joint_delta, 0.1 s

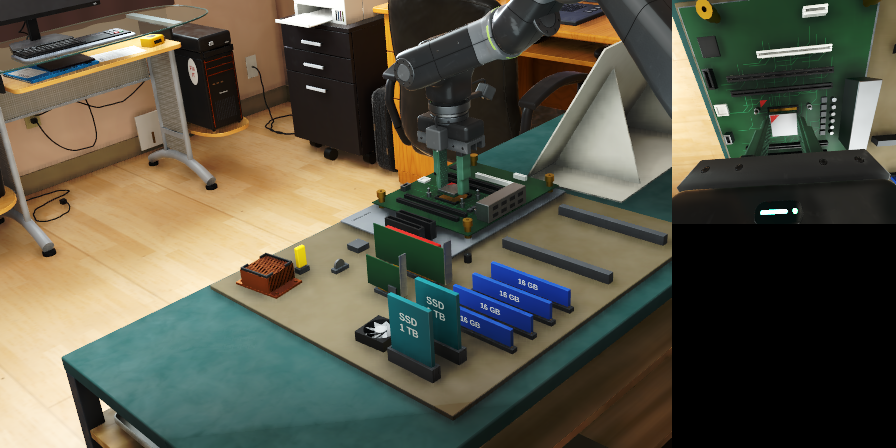R joints 3 58 55 0 67 88, 706 -99 53, 0 0 -100, -100 1 0, 37. Torso joints 475. Base. Camera -230 970 670, 69 -58 -43, -68 -73 -10

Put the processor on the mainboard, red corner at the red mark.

R500502502500497500464 B500500500
